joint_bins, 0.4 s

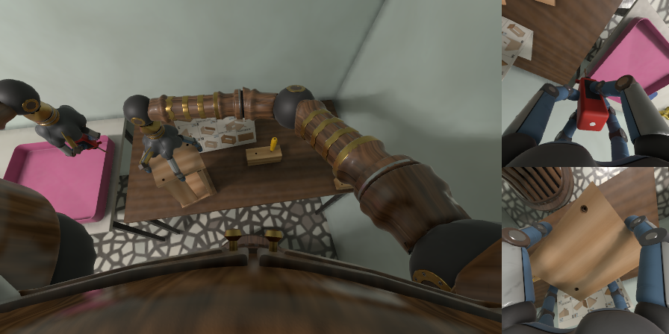R joints -14 66 -87 81 66 -89 67, 473 314 340, -1 -1 -100, 89 46 -1, 157, tips 0 -92 180, 103 -1 179, 0 85 179, -103 -1 179. L joints 99 84 -105 119 63 -74 22, 504 623 419, 19 17 -97, -98 8 -18, 31, tips 0 25 176, 15 -12 173, -21 -25 176, -34 13 179. Torso joints 617. Base. Camera 97 8 1079, 42 1 -91, 2 -100 0

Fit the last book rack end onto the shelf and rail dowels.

128 128 128 128 128 128 128 234 128 117 128 138 129 126 128 142 128 118 128 126 128 128 128 128 128 128 128 21 128 128 128 128 128 128 128 128 128 128 128 128 128 128 128 128
